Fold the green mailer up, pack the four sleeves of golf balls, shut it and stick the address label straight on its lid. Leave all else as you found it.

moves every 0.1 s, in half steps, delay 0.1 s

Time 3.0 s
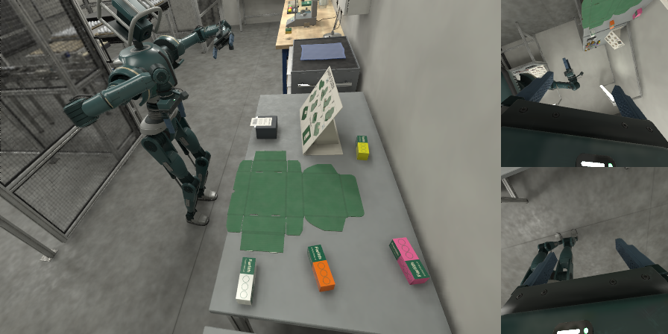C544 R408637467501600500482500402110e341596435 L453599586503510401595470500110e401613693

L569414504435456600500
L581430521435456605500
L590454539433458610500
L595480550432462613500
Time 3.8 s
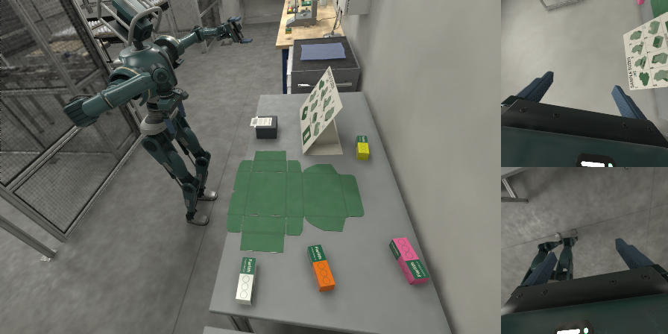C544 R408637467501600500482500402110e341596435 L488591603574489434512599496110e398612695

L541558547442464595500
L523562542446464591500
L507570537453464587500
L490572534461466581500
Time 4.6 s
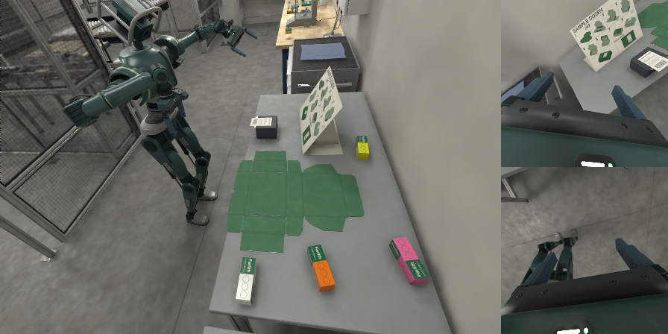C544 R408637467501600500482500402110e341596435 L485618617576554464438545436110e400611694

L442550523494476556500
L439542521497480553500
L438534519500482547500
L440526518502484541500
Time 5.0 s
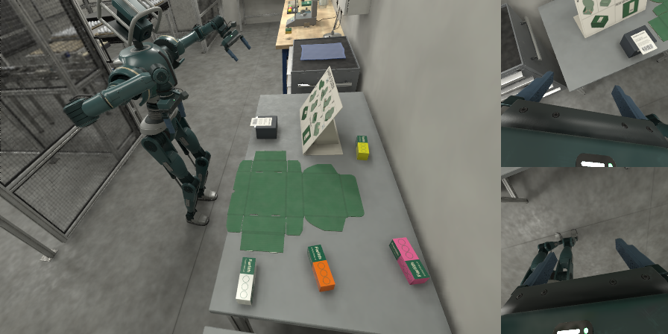C544 R408637467501600500482500402110e341596435 L471628622552581473437515424110e401610694

L443520516503488539500e501490497
L450516515505490533500
L458510514504492527500
L465508510503494521500
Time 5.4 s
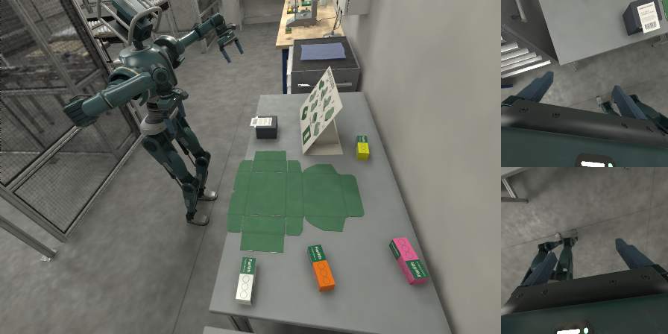C544 R408637467501600500482500402110e341596435 L460631625534591478440503420110e401609694

L473504509503494516500
L480502505503496512500
L487502502
L496502502501500502500
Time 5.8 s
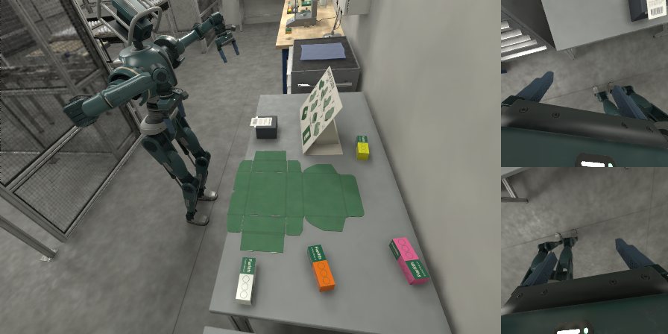C544 R408637467501600500482500402110e341596435 L457632626528594480442500418110e401609693

hold
hold
hold
R501500502
R501500506504502498500
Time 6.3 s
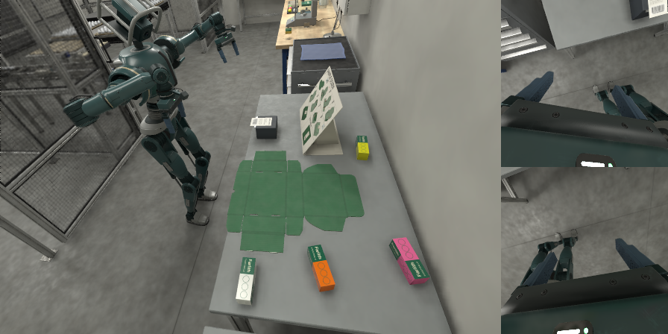C544 R408637467501600500482500402110e341596435 L457632626528594480442500419110e401609693

R502502514508506498500
R507502523513510496500
R509500533520514495500
R510498544526518494500e494504501
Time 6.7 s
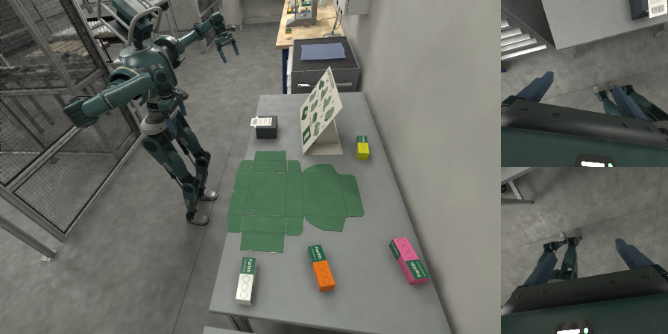C544 R409637472504599509475510404110e341597435 L457632626528594480442500419110e401609693

R513496554533524495500e489500501
R515490564539530494500e492504502
R520482573547534497500e490512498
R522472578553538499500e490514498
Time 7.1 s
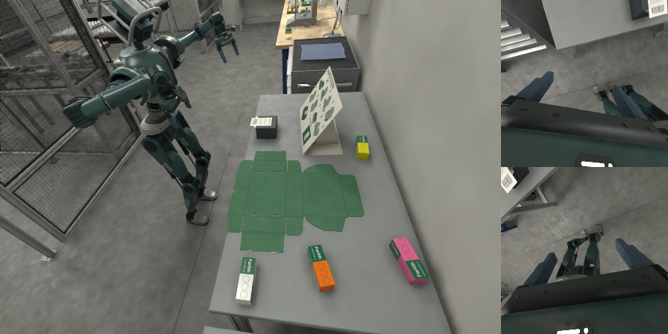C544 R412636483511594531460533414110e339598435 L457632626528594480442500419110e401609693

R526458581560544504500e492518497
R530444581569548509500e490516498
R535432576576552514500e490520498
R539418568579554522500e492522497
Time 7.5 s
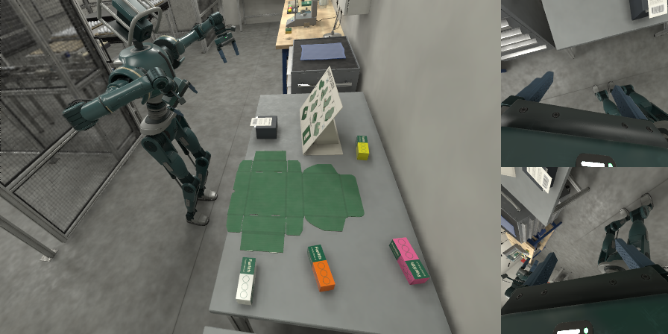C544 R418626500523572565435561455110e337600435 L457632626528594480442500419110e401609693

R543408557585554530500e495520498
R549398541593554535500e495524498
R555392522598554542500
R562394499602552551500
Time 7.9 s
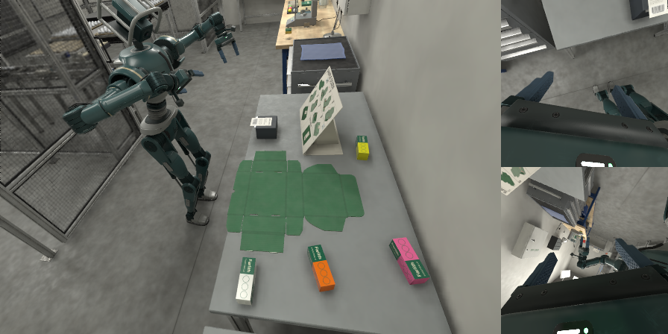C544 R427606511543530585417551524110e336604434 L457632626528594480442500419110e401609693

R567402474607548555500
R570412453610544558500e507522497
R572428434611542560500e512526497
R573448420612540561500e512524497
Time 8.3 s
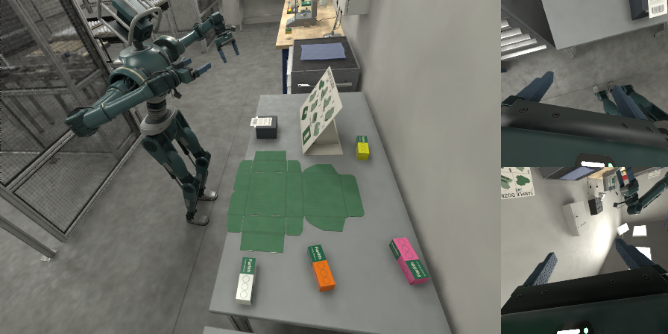C544 R441586504567488573427478564110e336608434 L457632626528594480442500419110e401609693

R570472411610538562500
R564496407607536561500
R556520409605534560500e517516498
R547542417600532560500
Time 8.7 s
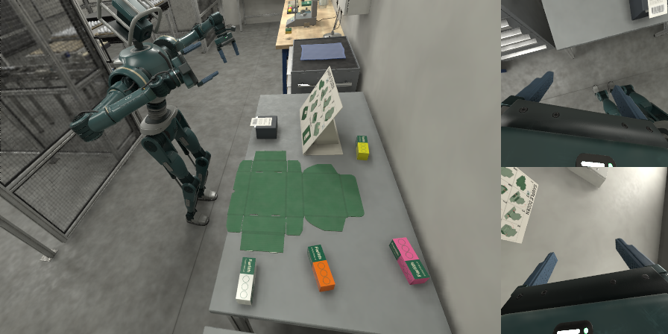C544 R454581485591480536468410530110e339612434 L457632626528594480442500419110e401608693

R535560430596532560500e525518497
R520576446590532561500
R506582462581532561500 L500498500
R493590477573530560500e523506498
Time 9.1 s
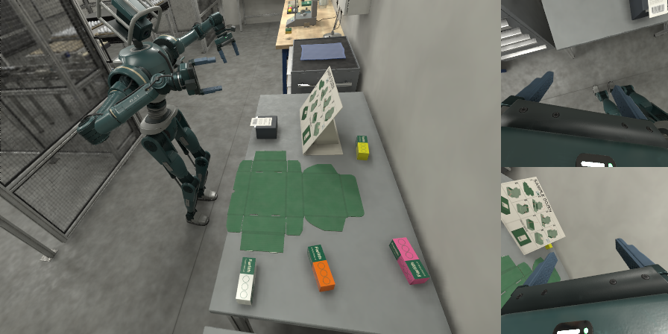C544 R461597471599513507515410458110e344616433 L457632626528594480442500419110e401608694

R480590492565528562500
R467584500558528561500
R457580512550526558500
R450572515542524555500e514482498
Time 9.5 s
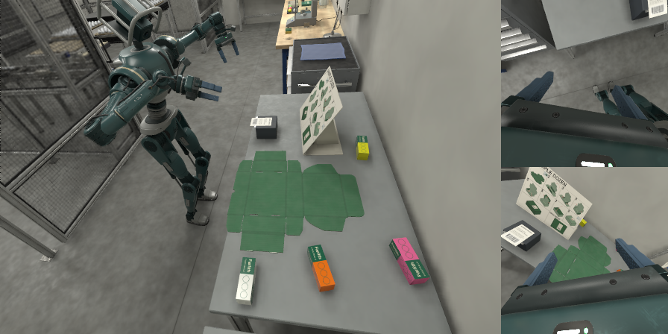C544 R456614470587549503533445423110e349617433 L457632626528594480442500418110e401609693

R445562520535522554500
R440550518529522550500
R441542520523518547500
R444532518517516540500
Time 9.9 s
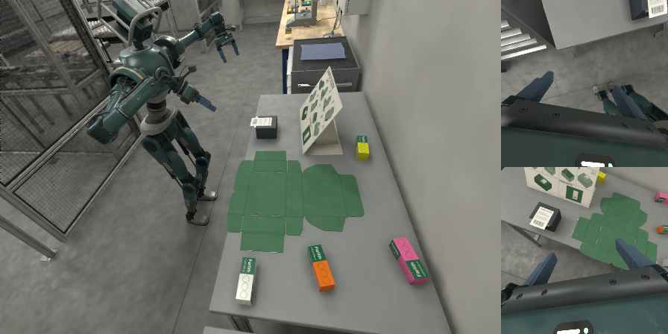C544 R442627475561579507533482407110e352615433 L457632626528594480442500419110e401609693

R450524515513512536500
R454518511509510531500
R461512508506508526500
R472508507505506520500
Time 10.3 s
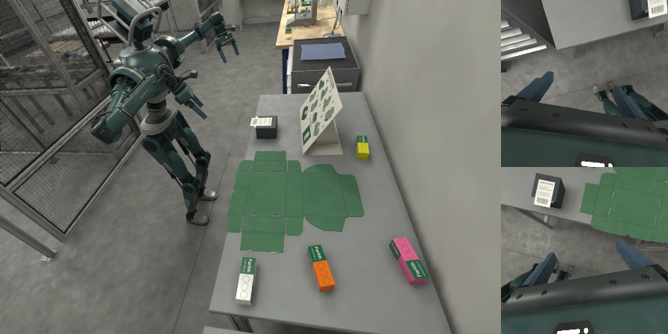C544 R433631477544590509528496404110e355615434 L457632626528594480442500419110e401609693

R480506505504504513500
R488504503
hold
Re488470499
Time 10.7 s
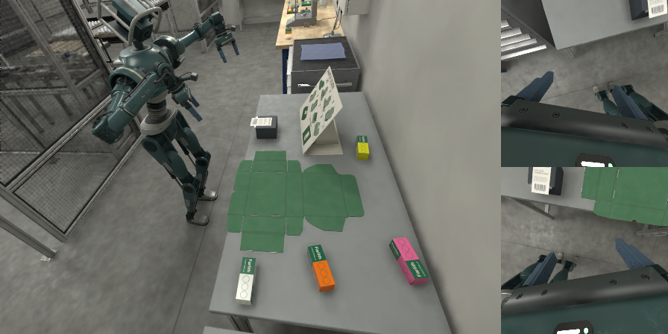C544 R430632478537593510526500403110e355615434 L457632626528594480442500419110e401609693

Re488470499
Re488470499
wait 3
B501498503
B503495509
B506491515
R501500497 B509487520
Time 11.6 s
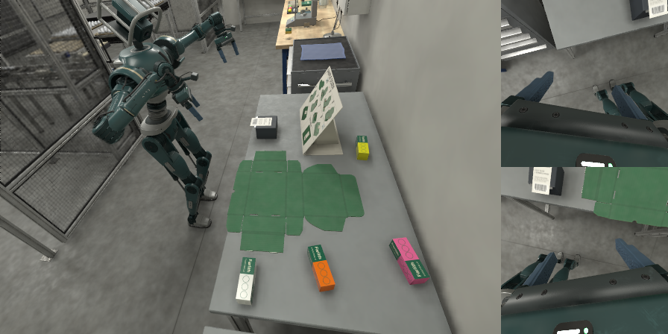C544 R432632479536593510527500404110e359615432 L456632626529594481443500418110e399609693

B511483526
B513480531
B515477536
B517475541
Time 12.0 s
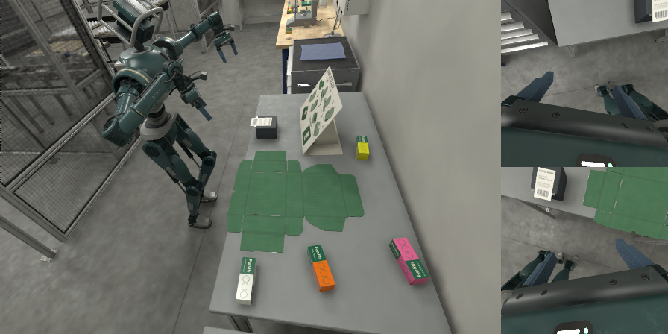C544 R442632477535593513535500406110e375615425 L455632627530594483450500413110e392609688

B519472545
B521470549
B522468552
B523466555
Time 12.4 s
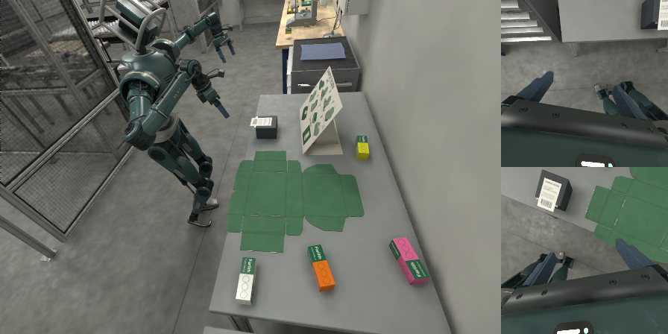C544 R461632478533593518547500412110e403615417 L452632628532594487463500407110e381609680

B525465558
B526463560
B526463561
B526462562
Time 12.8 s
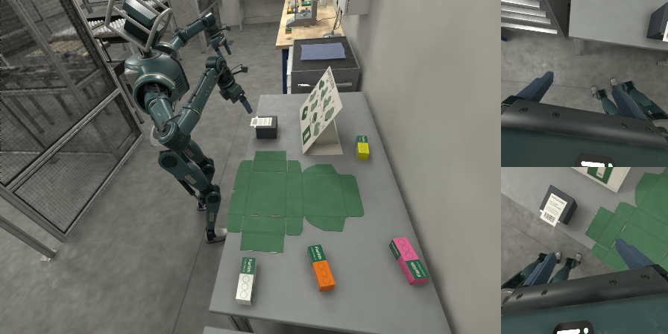C544 R486632484529593524564500423110e437615412 L449632629534594494482500402110e370609667

B527462562
B527462562
B526463561
B526464560
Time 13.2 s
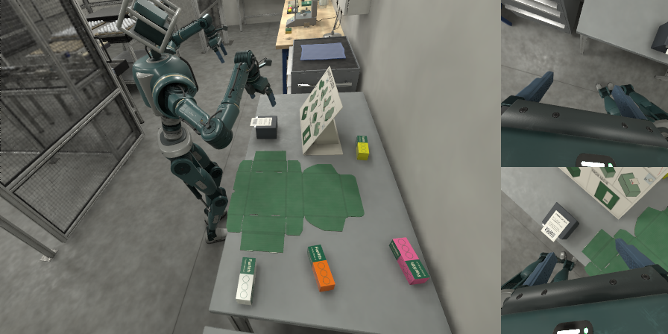C544 R506632493525593529575500434110e473615415 L445632630535594500498500400110e360609653

B525465558
B523466555
B522468552
B521470549
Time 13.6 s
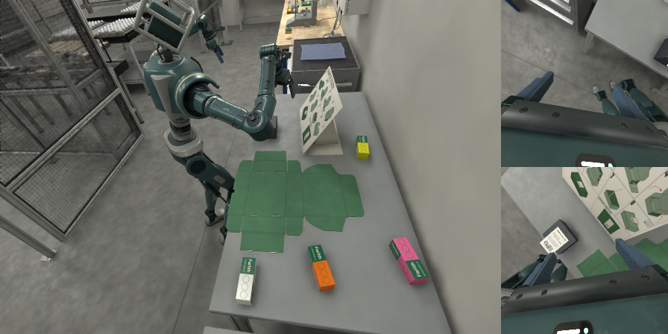C544 R526632506519593533586500450110e505615422 L441632630534594506517500401110e354609638

B519472545
B517475540
B515478535
B512481531
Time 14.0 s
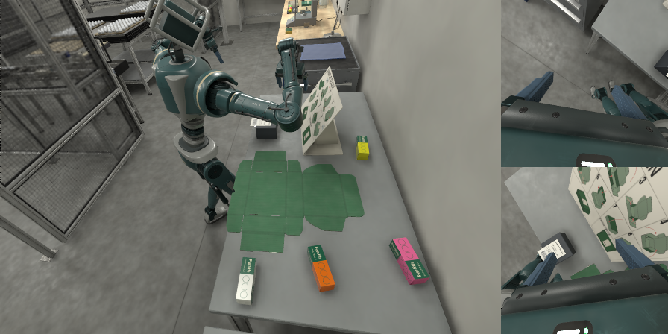C544 R539632517515593535592500461110e528615431 L439632629533594510529500404110e351609627

B510484526
B508487520
B506491514
B503495508
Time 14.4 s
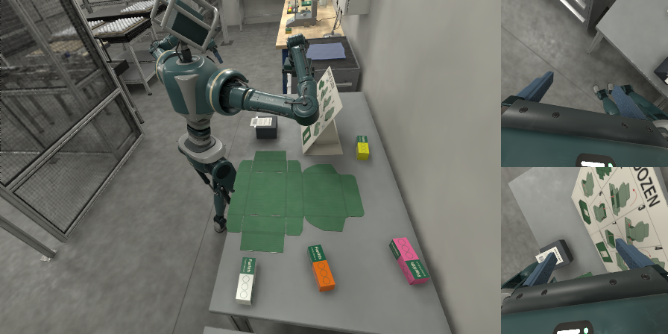C544 R544632523512593536594500467110e539615437 L438632629532594512535500406110e350609621

hold
hold
hold
hold
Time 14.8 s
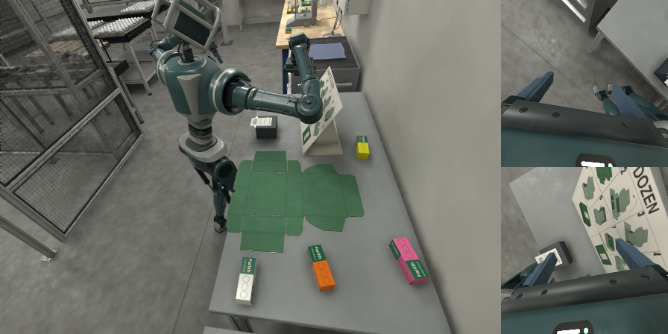C544 R544632524512593536594500467110e540615437 L437632629532594512535500406110e350609620

R510500451502500499468
R519500402502498499500
R523496378504498500500
R524498380
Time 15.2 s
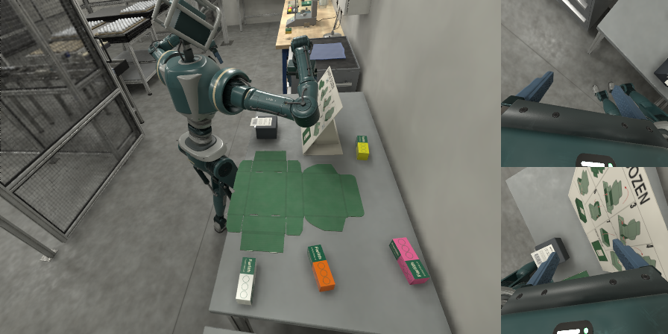C544 R548632507512592538595500468087e525607418 L437632629532594512535500406110e350609620

R526498383502498499500e380452413
R526500383502498499500e391476435
R530504388504498498500e409490455
R539512397504498498500e433494472
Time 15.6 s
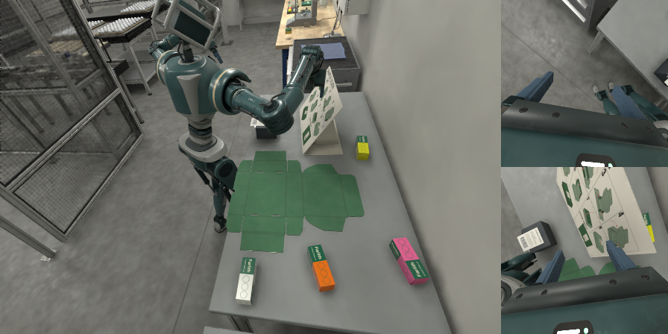C544 R553632483513591540595500469078e502600403 L437632629532594512535500406110e350609620

R552522410502498499500
R565534422500498500500
R578546436502498499500
R587554447502498499500
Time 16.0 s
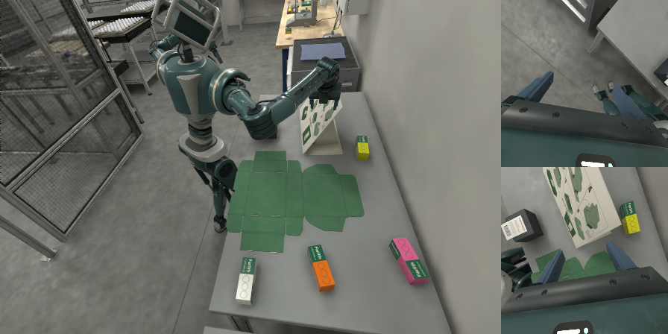C544 R567639465512590542596501471078e498601401 L437632629532594512535500406110e350609620

R594558455
R595560458501498497500
R593566466501498497500
R588570475
